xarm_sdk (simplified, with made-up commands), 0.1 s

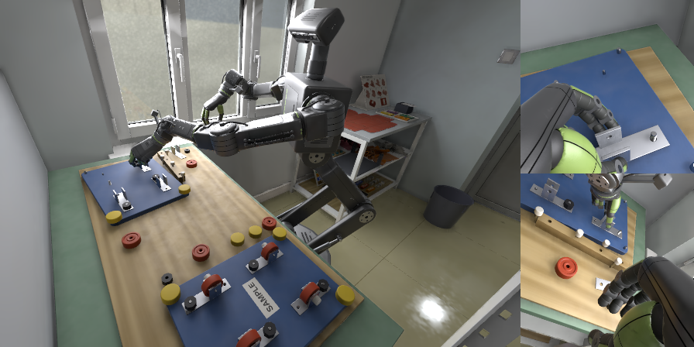R 398 -181 174, -1 1 -100, 94 34 0, 27, tips 15 26 125, 21 67 125, 4 68 125, -12 68 122, -28 70 109. L 691 -39 58, 25 -40 -88, -81 -58 3, 28, tips 16 -24 124, 24 -67 126, 6 -68 125, -11 -42 56, -22 -41 51. Base. Camera 364 882 565, -16 -84 -52, -99 14 8
right.set_servo_cartesian([397.6, -180.9, 174.0, -179.8, -0.6, 109.9])
right.set_gripper_position(237)
right.move_thumb(15.0, 25.7, 124.8)
right.move_index(20.9, 67.5, 125.4)
right.move_middle(4.1, 67.5, 125.0)
right.move_ring(-12.4, 67.7, 121.7)
right.move_little(-27.7, 70.1, 108.9)
left.set_servo_cartesian([691.1, -39.2, 58.3, 177.7, -28.4, -53.4])
left.set_gripper_position(251)
left.move_thumb(15.8, -24.1, 124.4)
left.move_index(23.9, -67.5, 125.6)
left.move_middle(6.1, -67.6, 125.2)
left.move_ring(-10.6, -42.4, 56.0)
left.move_little(-21.9, -41.5, 51.3)
base.move(0.0, 0.0, 0.0)

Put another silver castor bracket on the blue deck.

right.set_servo_cartesian([397.6, -180.8, 174.2, -179.8, -0.6, 109.9])
right.set_gripper_position(234)
right.move_thumb(15.1, 25.8, 124.8)
right.move_index(20.9, 66.8, 125.5)
right.move_middle(4.1, 66.8, 125.5)
right.move_ring(-12.3, 67.6, 121.7)
right.move_little(-27.7, 70.3, 109.0)
left.set_servo_cartesian([691.1, -39.0, 57.9, 177.7, -28.4, -53.4])
left.set_gripper_position(378)
left.move_thumb(14.8, -17.1, 124.4)
left.move_index(23.9, -75.5, 125.6)
left.move_middle(6.0, -75.4, 125.4)
left.move_ring(-10.6, -41.5, 60.0)
left.move_little(-21.9, -41.5, 53.3)
base.move(0.0, 0.1, 0.0)
